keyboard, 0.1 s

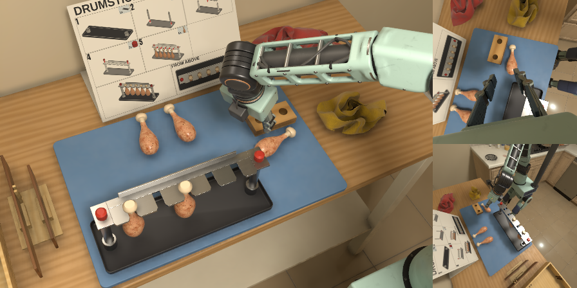R 142 866 668, 22 92 32, 82 0 -58, 49. Base. Camera 1037, 5 82 57, 100 -6 0

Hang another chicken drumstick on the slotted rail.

> d15 f16 w9 k4 e3 j3
